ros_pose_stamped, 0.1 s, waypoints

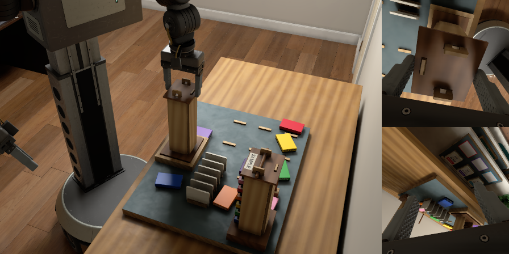R 420 -402 1006, 46 40 -79, -88 11 -45, 77. L 518 36 1092, 0 0 -100, -89 -45 0, 81. Base. Camera 1267 -574 1756, -58 50 -64, 65 76 0
right_pose: {position: {x: 0.4201, y: -0.4023, z: 1.0063}, orientation: {x: -0.667, y: 0.672, z: -0.020, w: 0.320}}
right_gripper: {position: 0.0769}
left_pose: {position: {x: 0.5179, y: 0.0363, z: 1.0920}, orientation: {x: -0.851, y: 0.526, z: 0.000, w: 0.000}}
left_gripper: {position: 0.0809}
base: {forward: 0.0000, left: 0.0000, turn_left: 0.000}

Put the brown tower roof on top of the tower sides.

right_pose: {position: {x: 0.4199, y: -0.4017, z: 1.0067}, orientation: {x: -0.666, y: 0.672, z: -0.019, w: 0.323}}
left_pose: {position: {x: 0.5182, y: 0.0364, z: 1.0916}, orientation: {x: -0.853, y: 0.522, z: 0.001, w: 0.000}}
left_gripper: {position: 0.0939}
base: {forward: 0.0000, left: 0.0000, turn_left: -0.001}
